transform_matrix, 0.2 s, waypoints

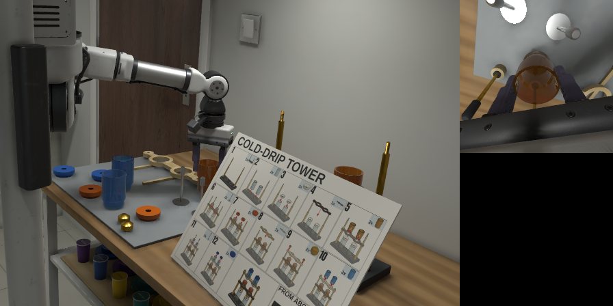R 784 77 97, 0 0 -100, -35 94 -1, 58. Base. Camera -218 -710 548, 77 56 -30, 60 -79 8
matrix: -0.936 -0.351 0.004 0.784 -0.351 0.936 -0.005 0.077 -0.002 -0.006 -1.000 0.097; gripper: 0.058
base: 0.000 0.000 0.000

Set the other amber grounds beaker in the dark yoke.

matrix: -0.933 -0.359 0.004 0.783 -0.359 0.933 -0.005 0.073 -0.002 -0.006 -1.000 0.149; gripper: 0.048
